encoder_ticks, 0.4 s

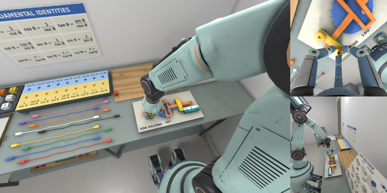R joints -18 3 134 -6 33 -166, 289 102 79, 0 0 -100, -99 -17 0, 19, tips 0 -17 146, 15 8 146, -16 9 146. Torso joints 199. Base. Camera 45 193 635, 53 -13 -84, -24 -97 0
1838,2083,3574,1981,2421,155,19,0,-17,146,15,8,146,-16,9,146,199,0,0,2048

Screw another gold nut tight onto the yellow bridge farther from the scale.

1838,2092,3577,1978,2409,157,5,0,-9,142,4,2,141,-6,4,141,199,0,0,2048
